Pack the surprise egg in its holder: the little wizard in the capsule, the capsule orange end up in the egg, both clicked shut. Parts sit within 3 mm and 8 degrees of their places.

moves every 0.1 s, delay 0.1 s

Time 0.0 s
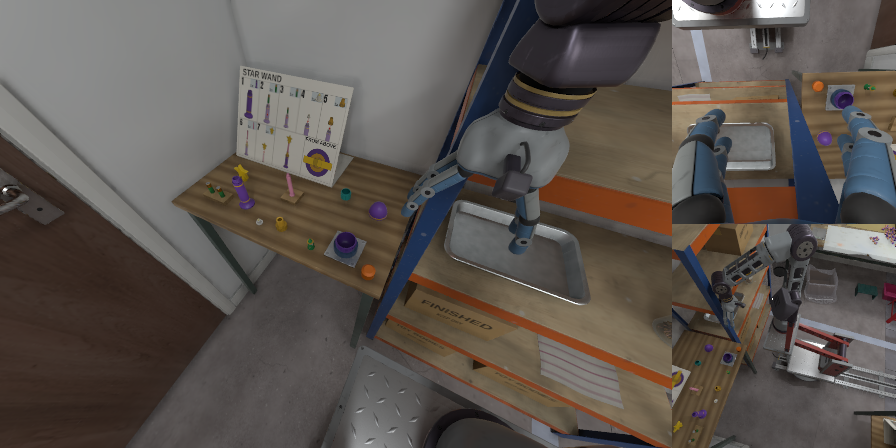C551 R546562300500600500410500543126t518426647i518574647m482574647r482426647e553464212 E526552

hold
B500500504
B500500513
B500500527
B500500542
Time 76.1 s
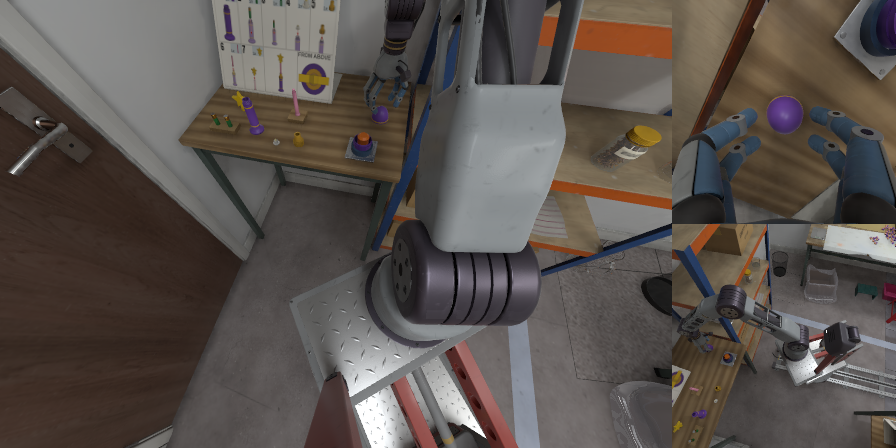C562 R537614418500600500408500460058t518463646i518537647m482537646r482463646e538493345 E475562

R500520500
R500515500
hold
R500503500
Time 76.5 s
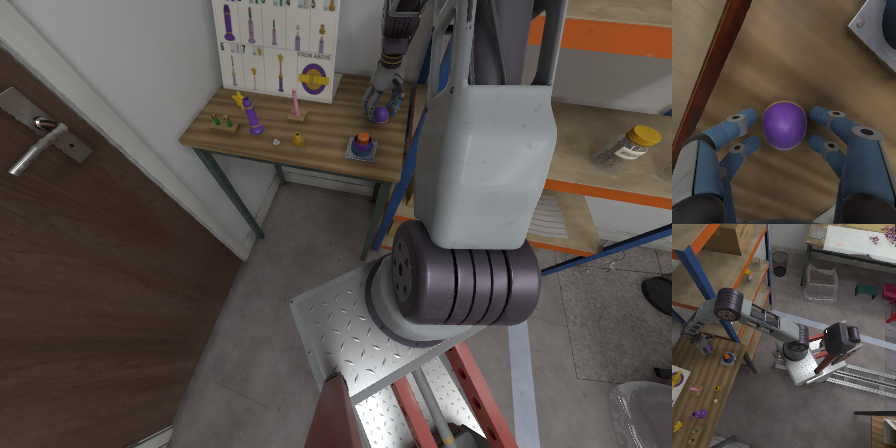C562 R537622418500600500408500460058t518463646i518537647m482537646r482463646e538496348 E475562

hold
Rt500503500i500497500m500497500r500503500
Rt500507500i500493500m500493500r500507500
Rt500510500i500490500m500490500r500510500
Rt500511500i500488500m500489500r500511500
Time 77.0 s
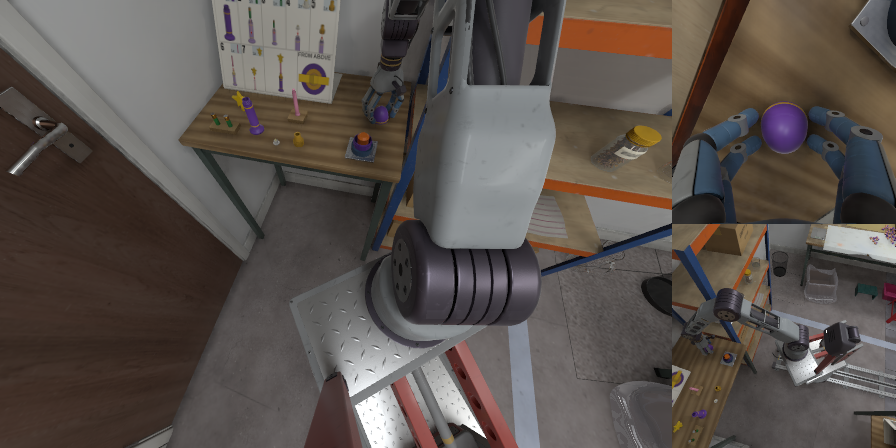C562 R537622418500600500408500460046t518469646i518531647m482531646r482468646e538496348 E475562

Rt500502500i500496500m500496500r500504500
Rt500507498i500488497m500489497r500511497
Rt500513496i500480493m500481494r500519494
Rt500516495i500477492m500479493r500522493
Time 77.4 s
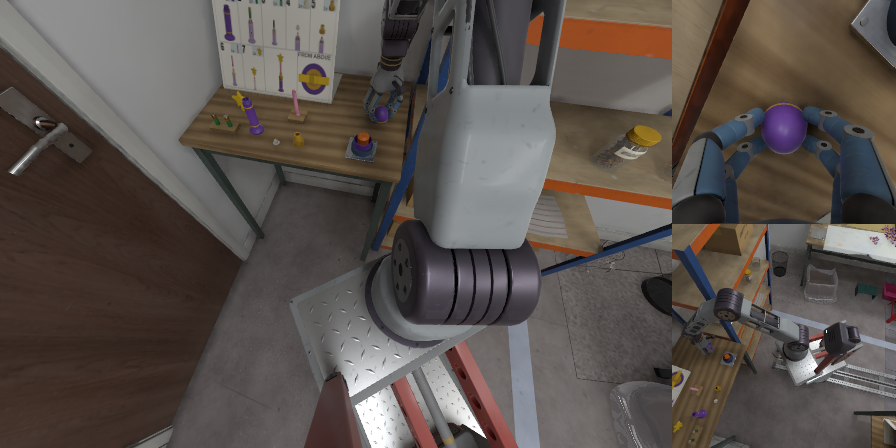C562 R537622418500600500408500460039t518472646i518527646m482527646r482473646e538496348 E475562

Ri500479493
Rt500509497i500487496m500488497r500513496
hold
hold
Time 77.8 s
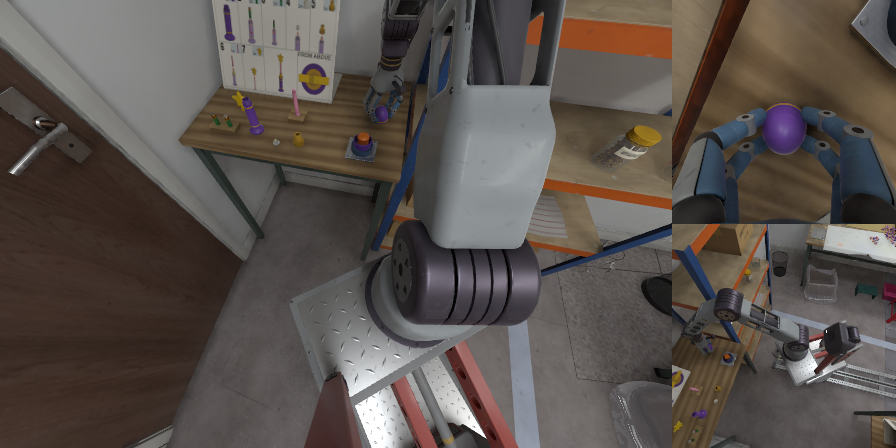C562 R537622418500600500408500460036t518474646i518526646m482525646r482475646e538496348 E475562

R500490499
R498479497
R494468488
R490466478499500500500
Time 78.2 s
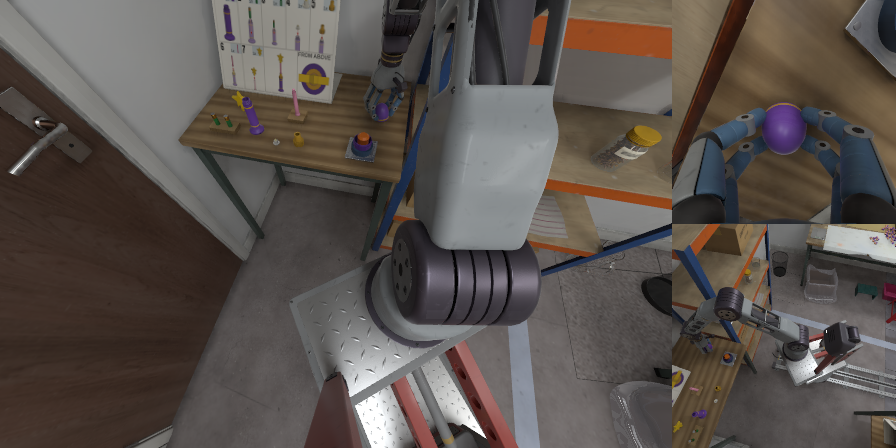C562 R537616418500600501408500460037t518474646i518526646m482526646r482474646e537492343 E475562

R485468466
R481477458t500510497i500485496m500486496r500514496
R478485452t500509497i500486496m500488496r500512496
R478491451
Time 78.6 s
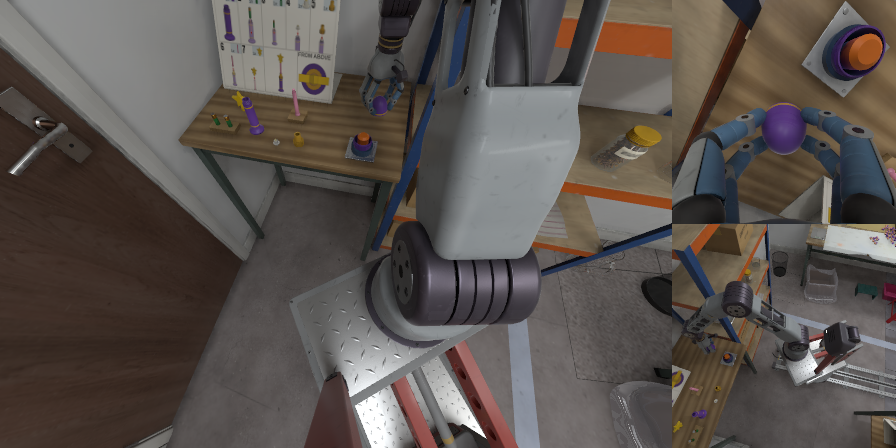C562 R529605400500600500408500460037t519474646i518526646m482526646r482474646e534480329 E475562

R479496452t500509498
R480500457m500488497
R485503467t500511497i500484495m500485496r500515496
R490503477t500509498i500487497m500488497r500513497
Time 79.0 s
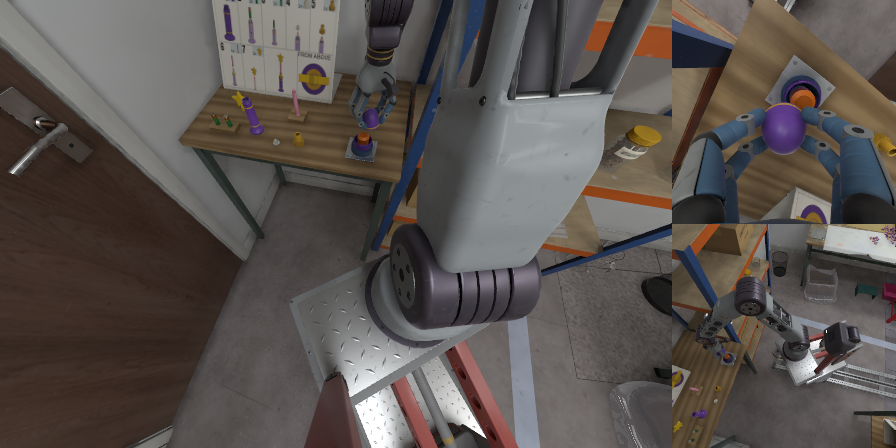C562 R522604384500600500408500460037t519473646i518526646m482525645r482474646e531473318 E475562

R495502489
hold
R500500500i500486496
hold
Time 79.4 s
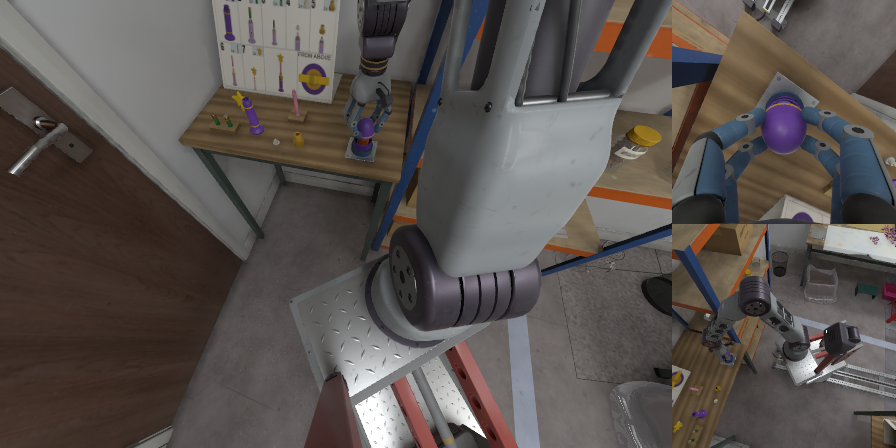C562 R520604380500600500408500460037t519473646i518527646m482526646r482474646e530472317 E475562

hold
hold
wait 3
R499506498504500501500
R499512496508500501500
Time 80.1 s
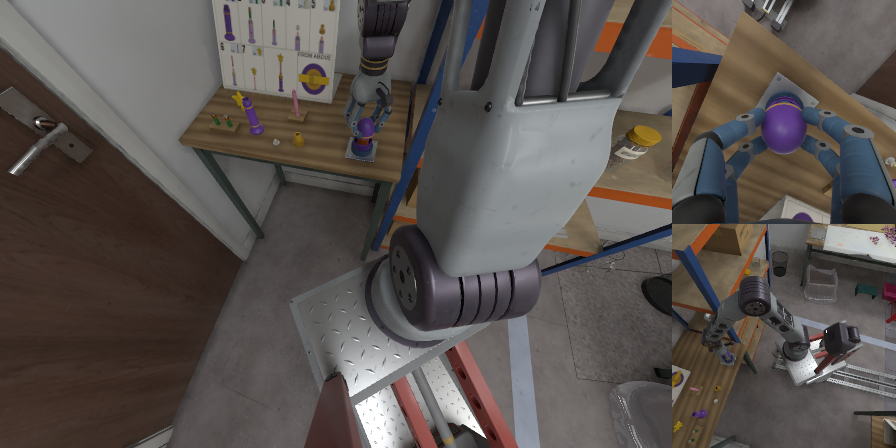C562 R520605380499600502408500460038t519473646i518527646m482526646r482474646e530472317 E475562

R499514495510500501500t499510497i501485496m501486497r501515496
R500513498510500501500i501486496m501488497r501514496
R500508500507500501500i501486496r501513496
R500504502i501486496m501487496r501513496
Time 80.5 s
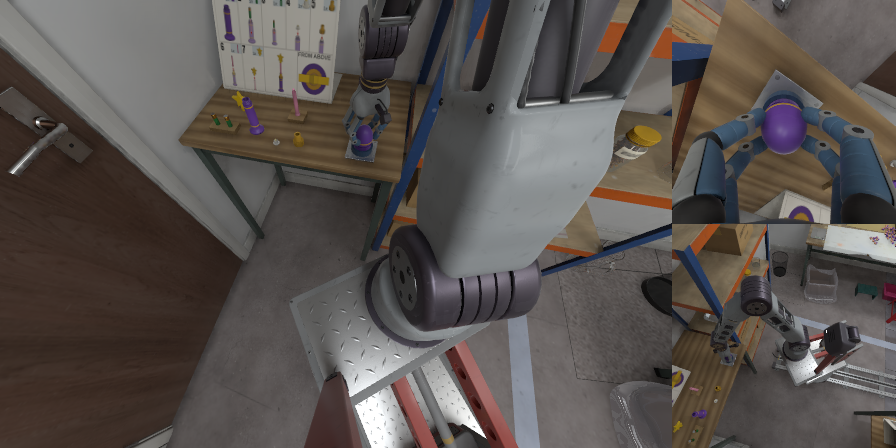C562 R520610379498599514408504460038t518473646i518527646m482526646r482474646e530472316 E475562

R499501503
R500502503499500500500
R500502503492500499500
R500503504486500498500
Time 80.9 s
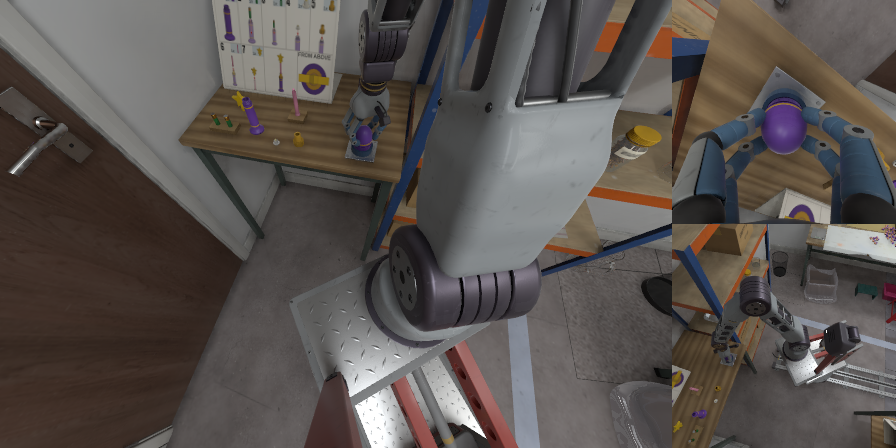C562 R520611380498599511408503460038t518473646i518527646m482526646r482474646e530473318 E475562

R499502503488500498500i501485496m501486496r501514496
Rt500512496i501482495m501484495r501517495
Rt500509497i501486496m501487496r501513496
Ri501486496m501487496r501513496
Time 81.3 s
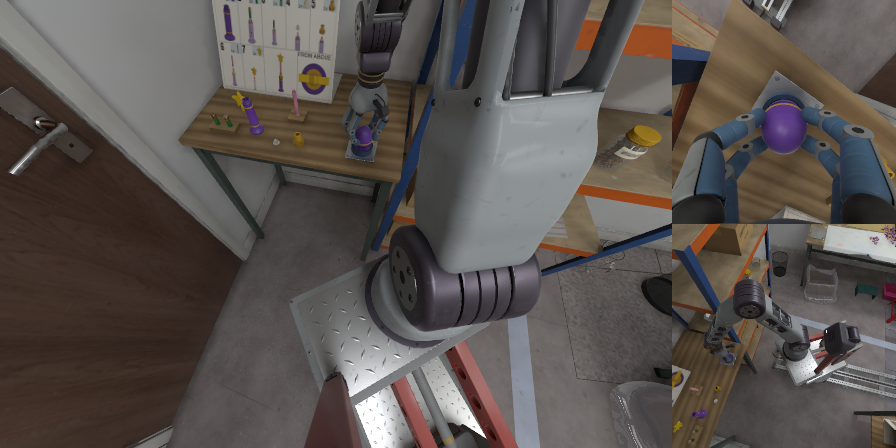C562 R520611381500600500408500460038t519473646i518527646m482526646r482474646e529475322 E475562

Ri501486496m501487496r501513496
Ri501486496m501487496r501513496
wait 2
R500503500
R500505500
R500506500
R500506500t500510497i501485496m501486496r501515496
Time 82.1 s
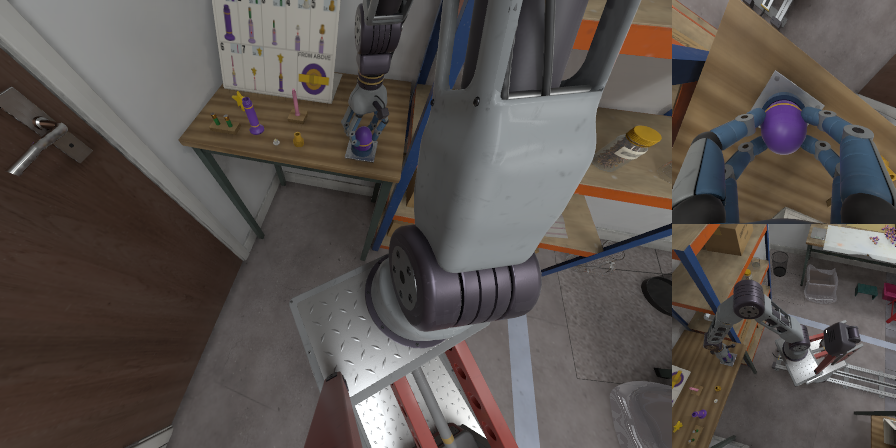C562 R520612381500600500408500460038t519473646i518527646m482526646r482474646e529475323 E475562

R500509500t500512497i501483495m501484495r501517495
R500510499t500514496i501480494m501482494r501519494
R500510499i500479493m500480494r500520494
hold
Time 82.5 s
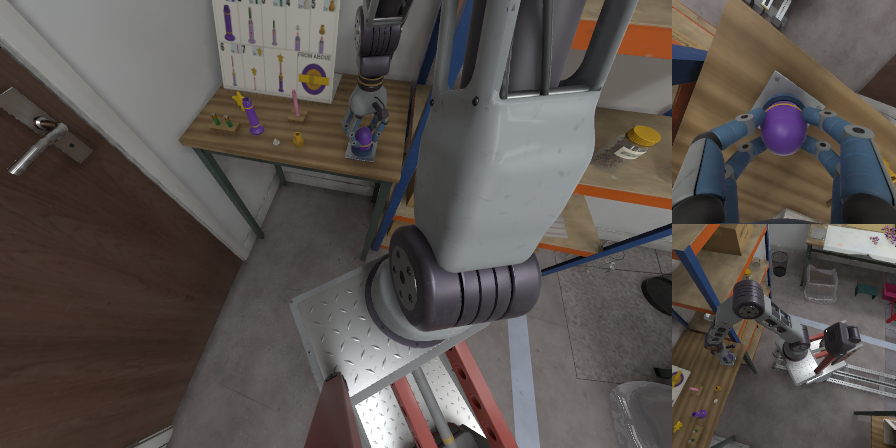C562 R520613381500600501408500460037t519473645i518526645m482525645r482474645e529476323 E475562

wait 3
R500504500
R500501500t500511497i500484496m500485496r500516496
R500501500t500504499i500494499m500495499r500505499
R500501500t500499500i500501500m500501500r500499500
hold
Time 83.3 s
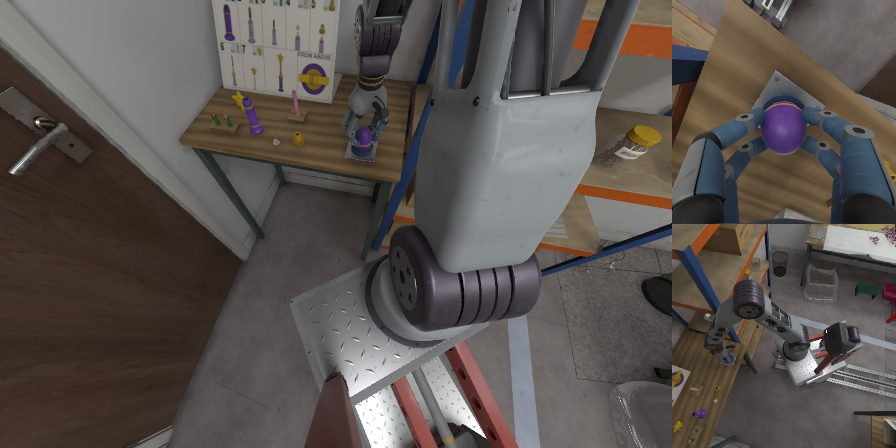C562 R520613381500600500408500460041t519471646i518528646m482527645r482472646e529476323 E475562

Rt500499500
Rt500499500i500501500m500501500r500499500
Rt500497500i500503500m500503500r500497500
Rt500495500i500504500m500505500r500495500
Ri500504500
Rt500498500
R500498500m500502501r500498501
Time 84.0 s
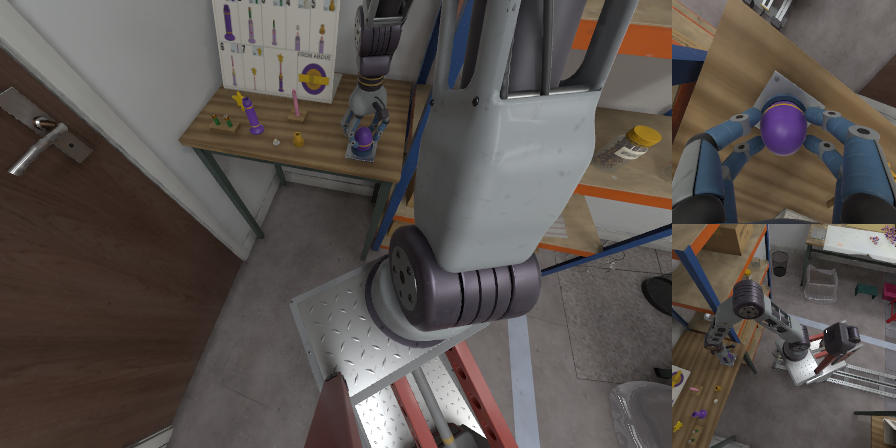C562 R520613380500600500408500460050t519467646i518532646m482532645r482467646e529476323 E475562

R500490500t499499501i500502501m500502501
R500480500m500502501
R500467500
R500458500
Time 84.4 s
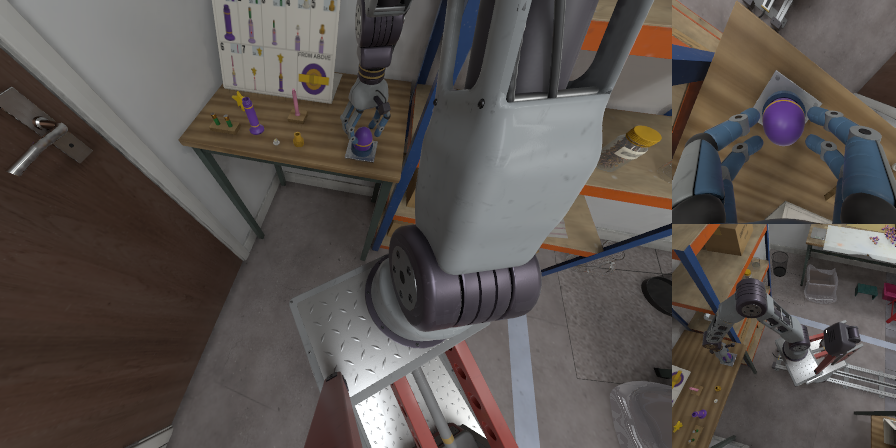C562 R520605380500600500408500460053t518466647i518534647m482534646r482466647e530473318 E475562

R500454500
R500457500r500499500
R500466500
R500477500
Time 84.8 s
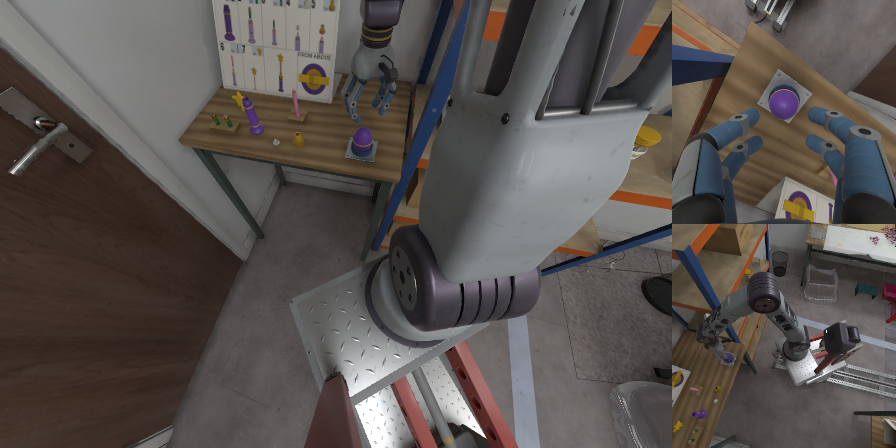C562 R520588380500600501408500460053t518466647i518535647m482534647r482466647e531467307 E475562

R500489500
hold
hold
R500500500
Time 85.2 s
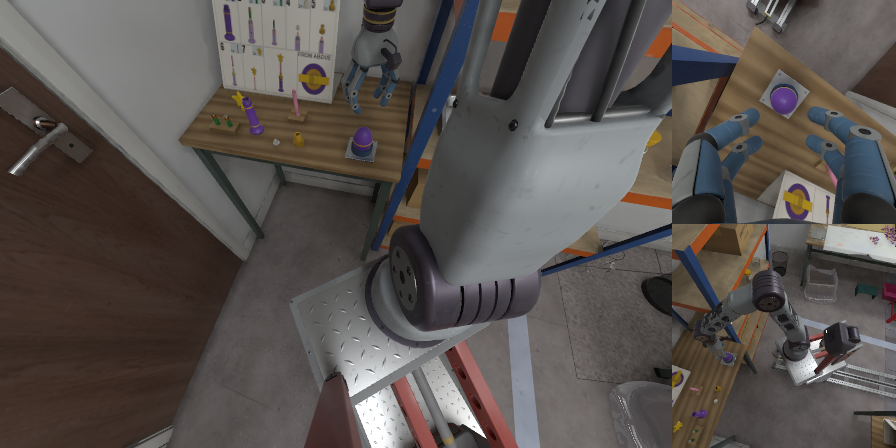C562 R520585380500600500408500460053t518466647i518535647m482534647r482465647e531467305 E475562

hold
hold
hold
hold
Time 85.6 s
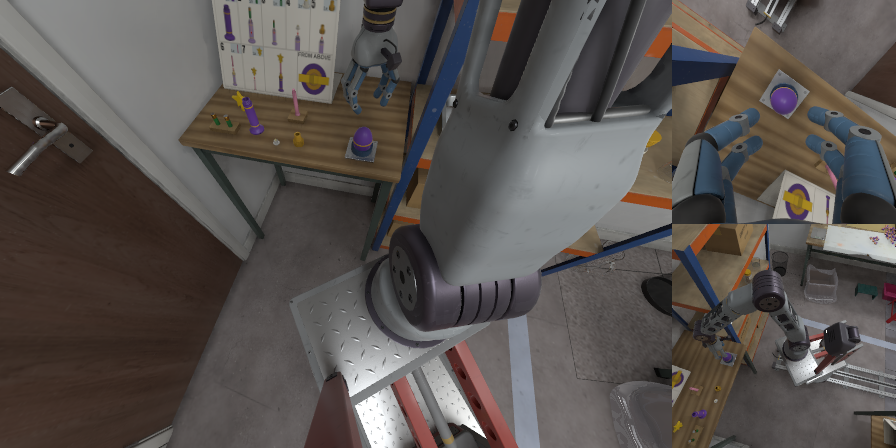C562 R520585380500600500408500460053t518466647i518535647m482534647r482465647e531467305 E475562

hold
hold
hold
hold
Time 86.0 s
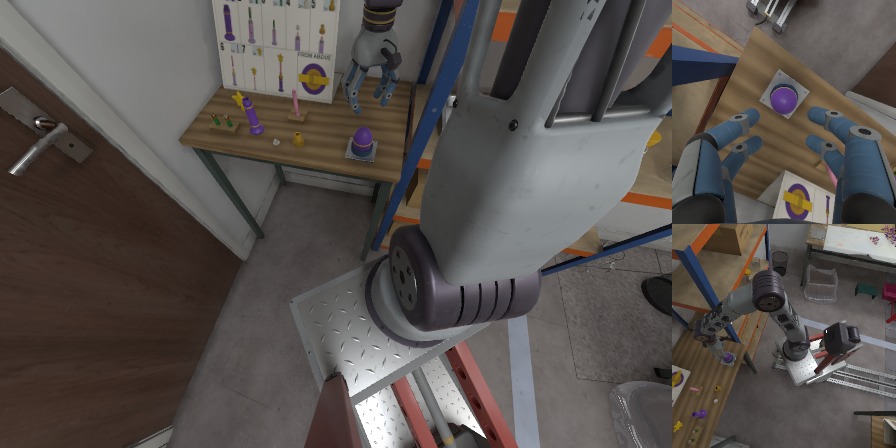C562 R520585380500600500408500460053t518466647i518535647m482534647r482465647e531467305 E475562

done
